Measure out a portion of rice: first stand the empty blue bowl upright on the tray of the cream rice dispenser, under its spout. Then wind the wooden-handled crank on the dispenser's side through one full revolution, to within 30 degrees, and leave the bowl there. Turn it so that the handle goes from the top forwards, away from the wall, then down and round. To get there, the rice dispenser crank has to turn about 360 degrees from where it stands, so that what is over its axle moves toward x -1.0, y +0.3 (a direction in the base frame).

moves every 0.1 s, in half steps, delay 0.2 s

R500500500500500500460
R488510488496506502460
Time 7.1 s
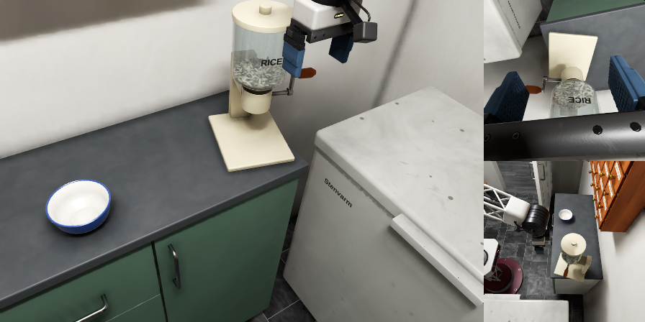C544 R536583399500600500415500447094e595487262

R471526467490516507460
R449544446481528510500
R429556435475538513460
R414564430472544516500
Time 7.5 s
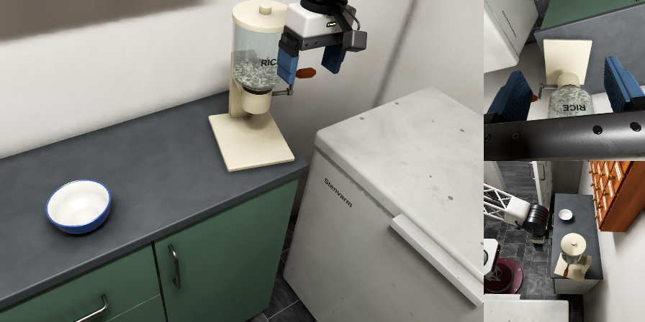C544 R530588393495600493410493457070e594487262

R408568432470548517500
R403568441470548517500
R399568447468546518500
R394564454469546520500
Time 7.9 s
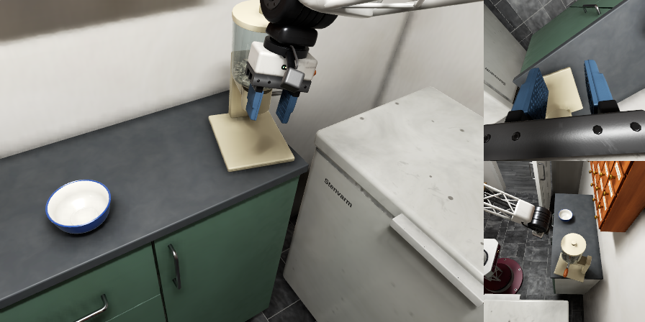C544 R510602379479595477403477493045e590488267

R391566459470548517500
R390564466470548517500
R388564471471546519500
R386564477471546519500
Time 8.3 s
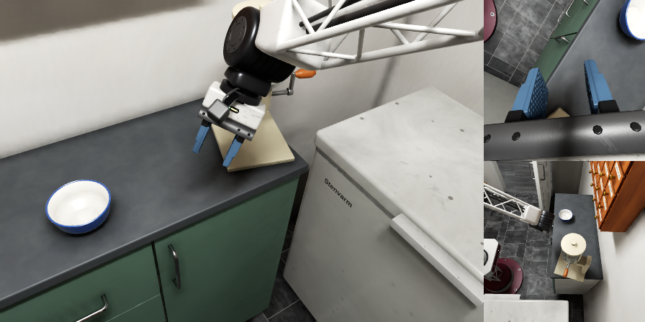C544 R487616370458585468411468532045e583491277

R386562481470546517500
R388562487472546516500
R389558490475544517500
R406550494478536514500
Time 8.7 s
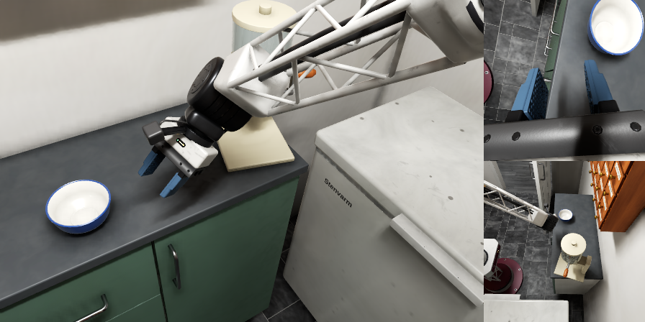C544 R463630366438572469431469566045e571495287

R432536498483528511500
R459522500491518508500
hold
hold
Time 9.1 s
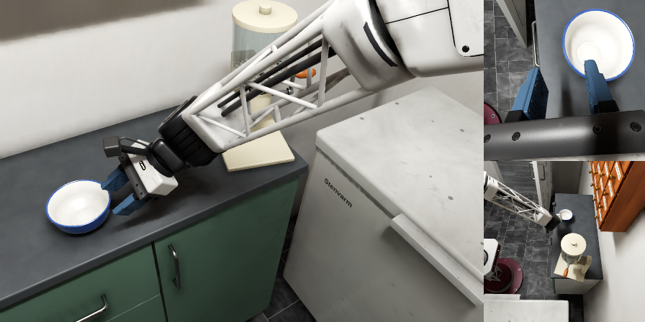C544 R447638365426562474449474582045e561500294

R496502500500500500500
R475520493
R454538485
R443550478
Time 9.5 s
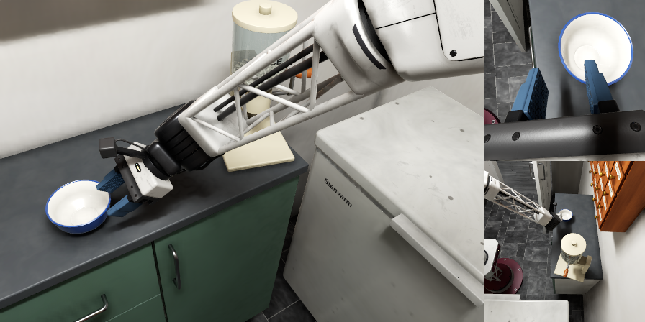C544 R445640364426562475450474583045e560501295

R440548477500500500485
R451542482
R467528488
R482514494
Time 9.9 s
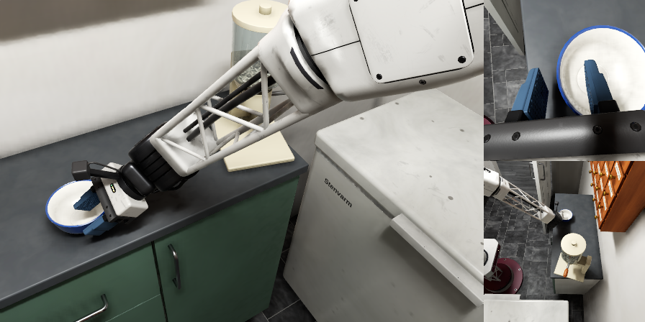C544 R433650360426562474450474583045e549506299

hold
R500500500
R502500499500500500470
R500500500
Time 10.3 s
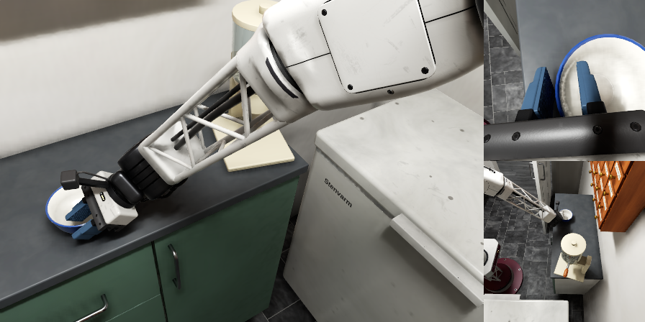C544 R430652359426562475450474583030e547507300

hold
hold
R500498500
R500490500
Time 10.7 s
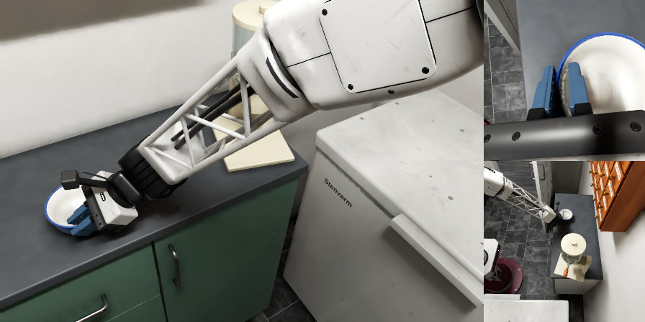C544 R430652359426562474450475583013e547507300

R500478500
R500466500
R500460500
R500472500
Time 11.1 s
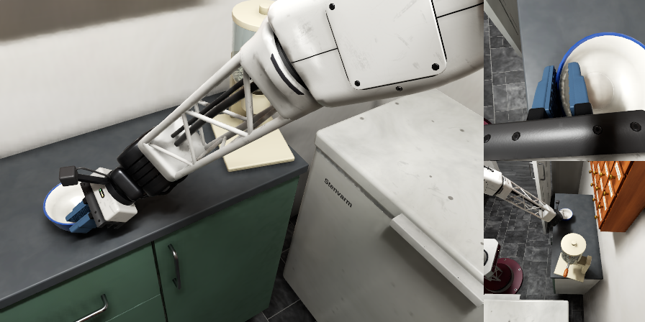C544 R430647359426562474450475583013e549505298

hold
R500498500501500502500
hold
hold
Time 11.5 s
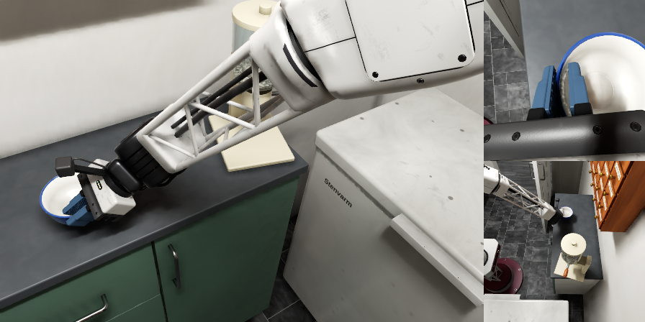C544 R430644359426562474450474583013e551504297

R529500516502504499500
R557500532503510501500
R582500550503516501500
R598502558503518501500
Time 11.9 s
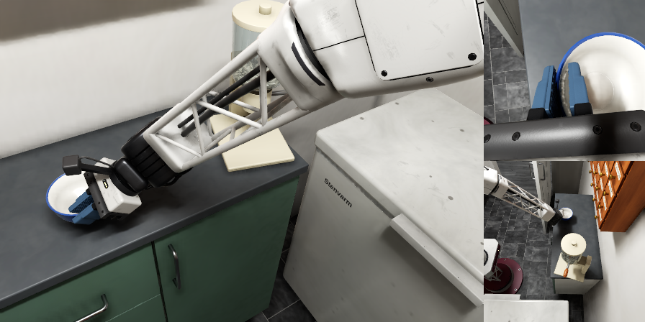C544 R437644363425562477453474584013e554503296

R609500563503518501500
R610500564504518500500
R612500565504520500500
R612502565504520500500
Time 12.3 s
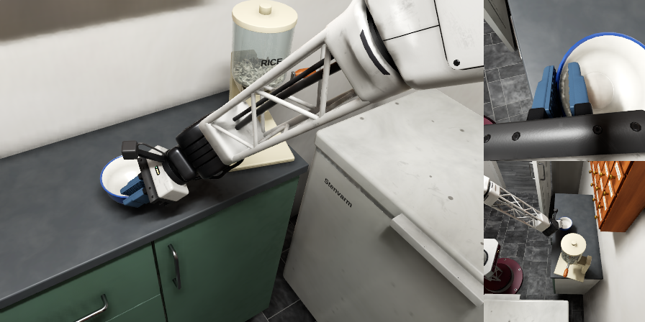C544 R459644376422562489465472589013e565501296

R612502565504520500500e540490503
R612502565503520501500
R612500564503520501500
R610500566504520500500
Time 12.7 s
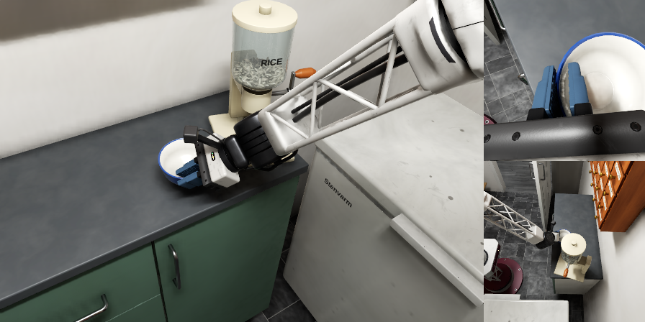C544 R483645389421561502479470593013e575499296

R610500566504520500500
R608502565504518500500
R585504568502516499500
R557508569502512499500
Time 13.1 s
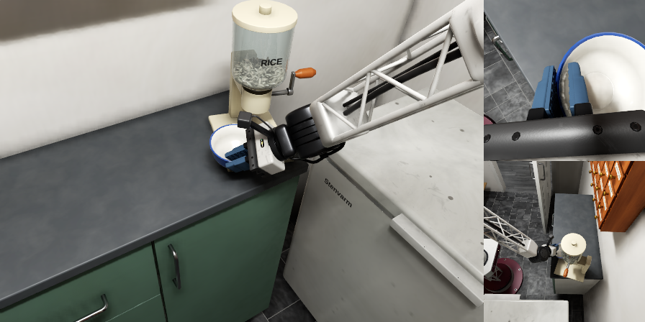C544 R507645403422560515492467594013e582499297

R520510568502508499500
R491510560
R483514542
R489516520500500500517
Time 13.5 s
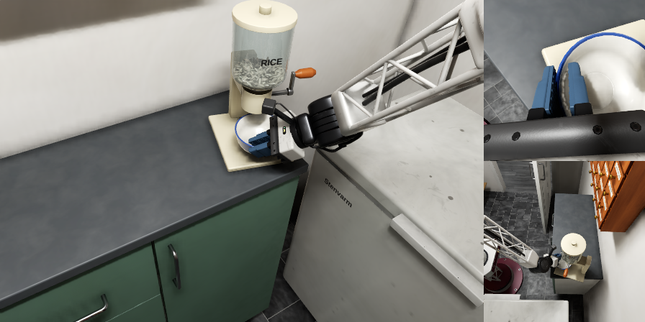C544 R513647417423561520498467594013e582502305

R495512509
hold
hold
hold
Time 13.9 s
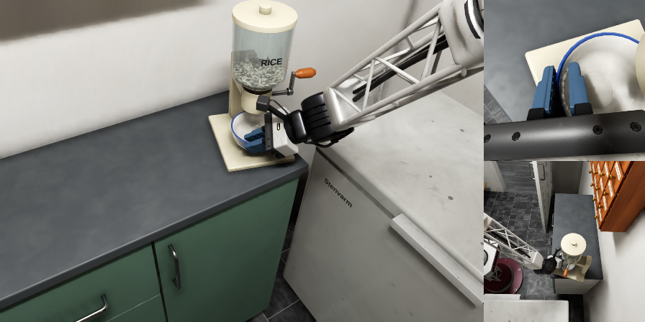C544 R512649420423561520498467594013e581503309

hold
hold
hold
hold
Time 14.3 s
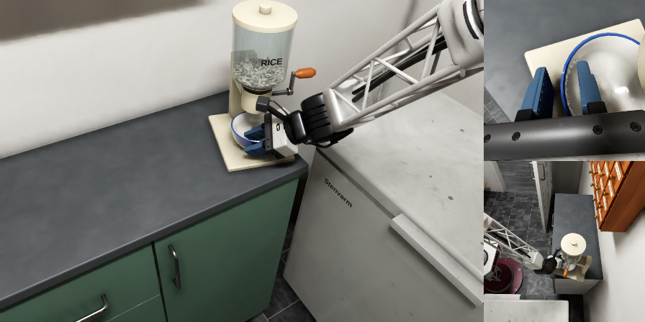C544 R512649420423561520498467594030e581503309

hold
R522482495
R547464489
R565456485493504505500
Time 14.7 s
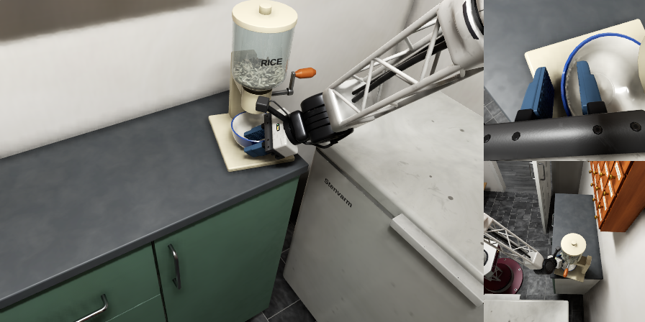C544 R514648420423561520498467594030e582503308

R575458483482508510510
R593456484460516519500
R606460490438524528500
R608462498421526533500
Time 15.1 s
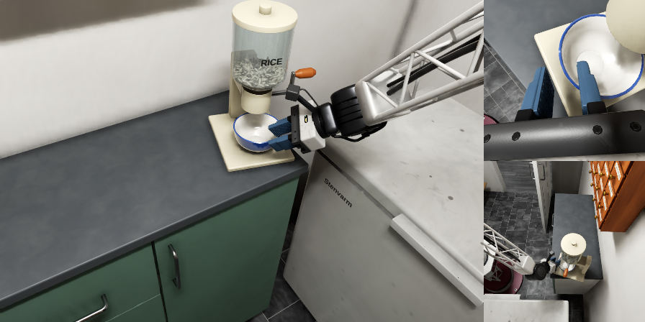C544 R530638416419557516507481598030e590498300

R597460509413526535500
R578458521407522531500
R562460533405518527500
R545462544404514523500
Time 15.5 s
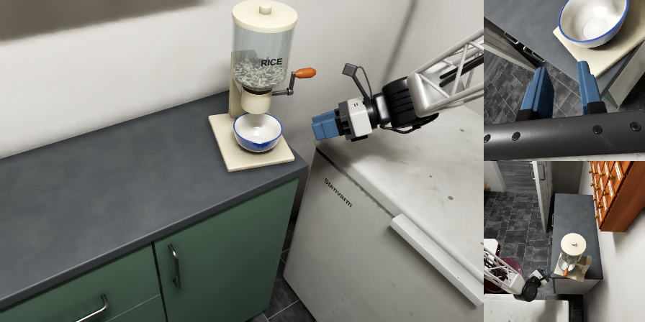C544 R551629417409541502522545587030e597498306

R528464556402510520500
R512464564403506517500
R498466568404500514500
R485468573406496509500
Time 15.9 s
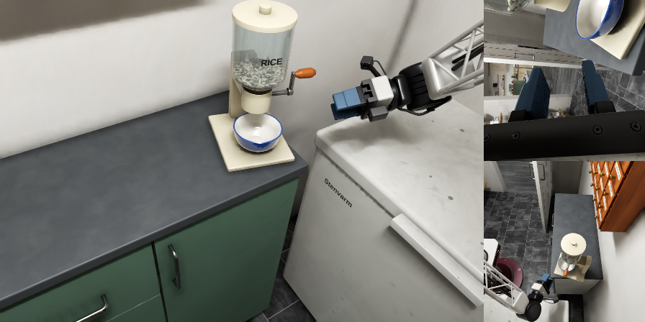C544 R558621428403522487517593533040e601502322

R477470579412492507500
R476476567428492504500
R480484550449494502500
R488492527472496501500
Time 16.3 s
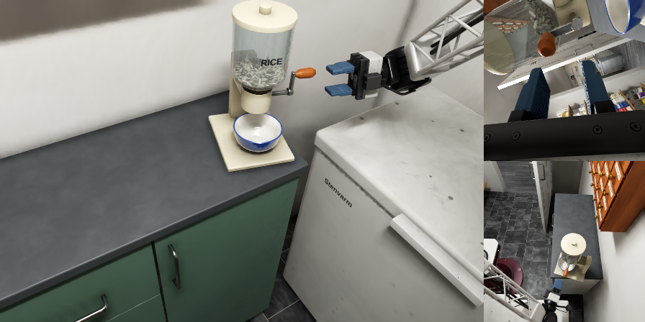C544 R555614444404504474512595471040e600509339

R496498510
hold
hold
R478500494496500500500
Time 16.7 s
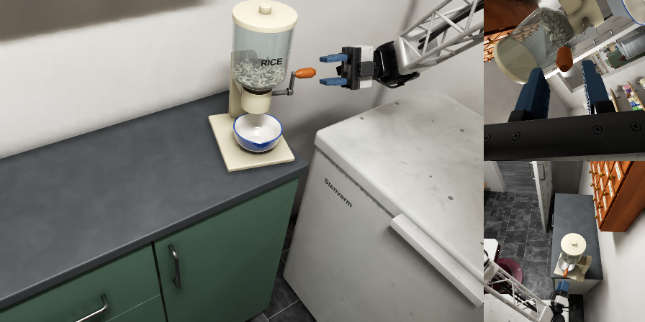C544 R553613447404500472512591460040e599511343

R456500488490500498500
R447500483490500496500
R450500484490500498493
R456500488493500499500
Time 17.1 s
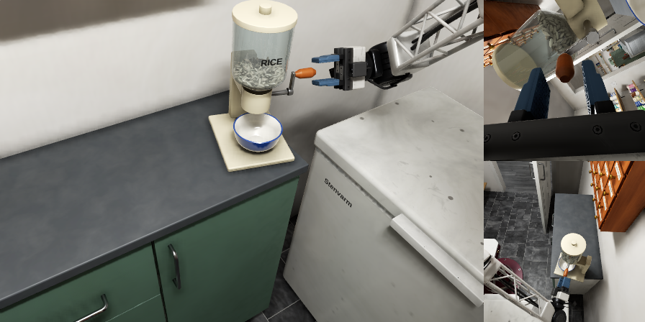C544 R546613445404500472513588455040e596511341

R467500490
R484500494
hold
hold
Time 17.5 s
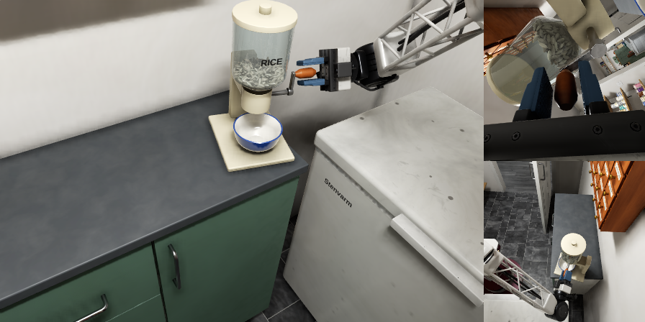C544 R539613443404500472514587452033e593510340

R500500500500500500488
hold
hold
hold
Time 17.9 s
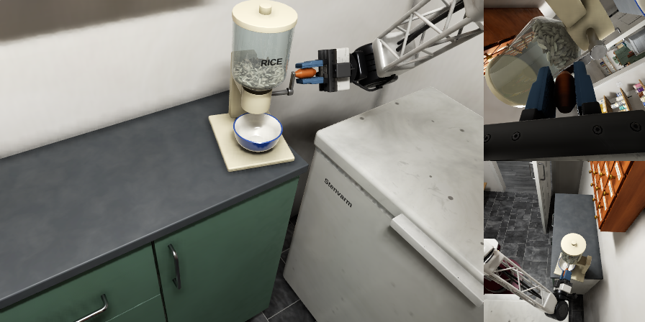C544 R539613443404500472514587452024e593510340

hold
hold
R501500493519500505500
R503500486540500511500
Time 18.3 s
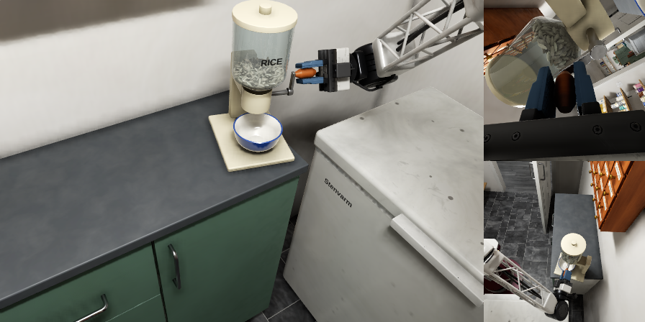C544 R539613443404500472514587452024e593510340

R507502480555500516500
R507504475565500520500
R508510473576500525500
R509516470582500524500
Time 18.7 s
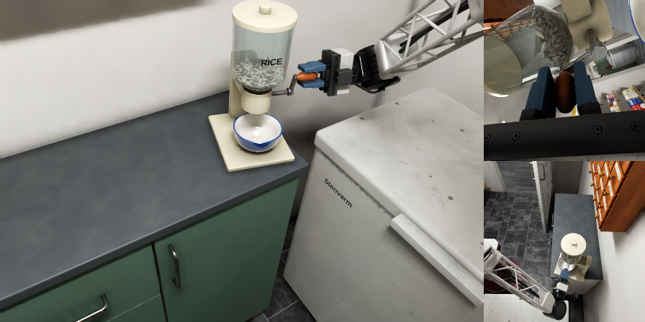C544 R540614439404500472503599488024e594509337

R509524470572500522500
R508532473555500516500
R507542475533500510500
R506546482515500505494
